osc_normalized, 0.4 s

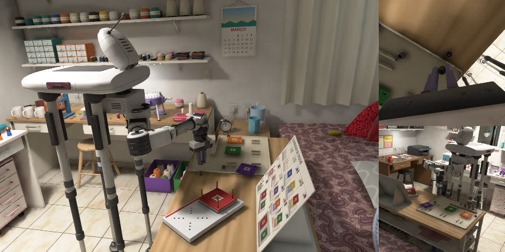R 566 8 59, 1 0 -100, -64 -77 -1, 18. Base. Camera 923 -1232 723, -30 89 -34, 95 30 -5

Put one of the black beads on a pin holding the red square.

[0.136, -0.579, 0.165, -0.004, 0.009, 0.000, 0.70, 0.000, 0.000, 0.000]
